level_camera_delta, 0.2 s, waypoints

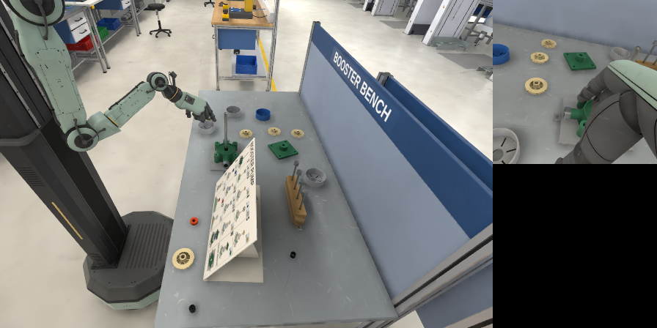R -186 634 998, 9 92 37, 98 -1 -22, 74, tips 19 -7 149, 19 120 150, 8 52 89, -13 48 80. Base. Camera 808, 3 68 73, 100 -4 0

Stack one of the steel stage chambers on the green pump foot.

R490514540503498501501t500500500i500500500m501500500r500500500
